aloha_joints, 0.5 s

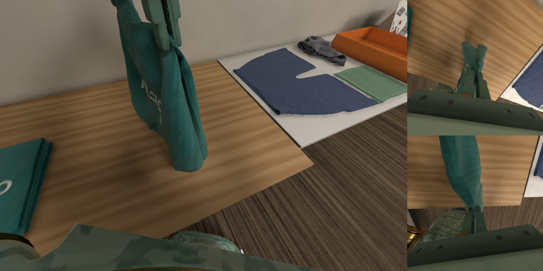R joints 141 -6 -79 73 -107 136 -8, 382 85 379, 3 -4 -100, 69 -72 5, 5. L joints 147 32 -110 69 -106 134 30, 549 241 383, 2 -4 -100, 69 -72 4, 6. Torso joints 225. Base. Head 9 54. Camera 189 11 448, 58 9 -81, 15 -99 0
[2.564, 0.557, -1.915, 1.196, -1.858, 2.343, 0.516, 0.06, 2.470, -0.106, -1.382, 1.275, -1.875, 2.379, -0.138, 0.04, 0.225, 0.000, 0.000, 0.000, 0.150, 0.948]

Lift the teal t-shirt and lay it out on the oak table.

[2.494, 0.451, -1.977, 0.999, -1.854, 2.318, 0.223, 0.05, 2.410, -0.209, -1.379, 1.153, -1.902, 2.332, 0.058, 0.00, 0.225, 0.000, 0.000, 0.000, 0.150, 0.947]
